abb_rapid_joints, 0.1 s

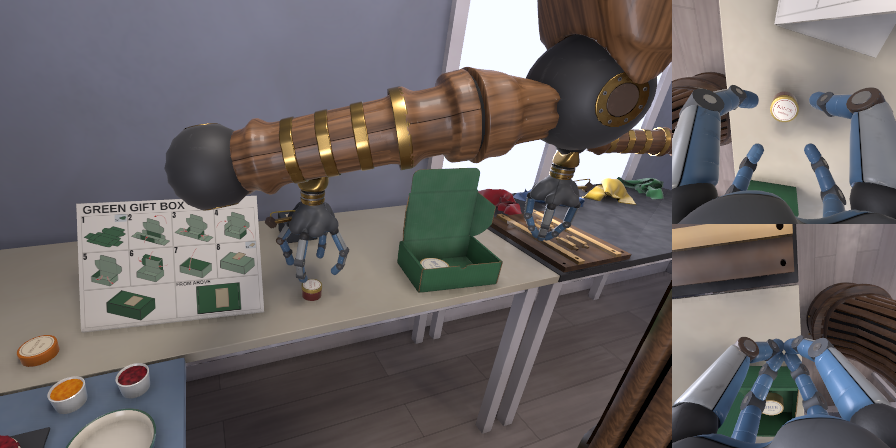R joints 71 74 -108 131 66 -87 -66, 481 -284 141, 0 0 -100, -62 78 0, 6, tips 0 -13 179, 13 0 179, 0 13 179, -13 0 179. L joints 74 78 -108 111 72 -78 -86, 571 411 103, 0 0 -100, 61 79 0, 103, tips 0 61 179, 61 0 179, 0 -62 179, -62 0 179. Torso joints 396. Base. Camera -239 662 632, 84 -32 -44, -34 -94 4
T_ROB_R: MoveAbsJ [71.3,74.2,-107.8,131.0,66.2,-87.3,-65.8], vmax, fine, tool0;
T_ROB_R: g_MoveTo 6.3;
T_ROB_R: Set_thumb [0.0,-12.8,179.3];
T_ROB_R: Set_index [12.7,0.2,179.3];
T_ROB_R: Set_middle [0.0,13.0,179.1];
T_ROB_R: Set_ring [-12.8,0.0,179.2];
T_ROB_L: MoveAbsJ [73.8,77.8,-108.1,111.2,71.6,-77.8,-86.1], vmax, fine, tool0;
T_ROB_L: g_MoveTo 103.3;
T_ROB_L: Set_thumb [0.0,61.4,178.7];
T_ROB_L: Set_index [61.4,0.4,178.6];
T_ROB_L: Set_middle [0.0,-61.5,179.0];
T_ROB_L: Set_ring [-61.5,0.2,178.9];
Set_torso [395.7];
Set_base [0.0,0.0,0.0];

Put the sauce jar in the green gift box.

T_ROB_R: g_MoveTo 3.8;
T_ROB_R: Set_thumb [0.0,-11.7,178.8];
T_ROB_R: Set_index [11.6,0.8,178.7];
T_ROB_R: Set_middle [0.0,11.4,178.3];
T_ROB_R: Set_ring [-12.2,-0.1,178.9];
T_ROB_L: MoveAbsJ [73.6,77.2,-108.7,110.5,70.8,-77.3,-86.3], vmax, fine, tool0;
T_ROB_L: g_MoveTo 99.8;
T_ROB_L: Set_thumb [0.0,58.4,178.7];
T_ROB_L: Set_index [59.4,0.4,178.6];
T_ROB_L: Set_middle [0.0,-58.5,179.0];
T_ROB_L: Set_ring [-58.5,0.2,178.9];
Set_base [0.0,0.1,0.0];
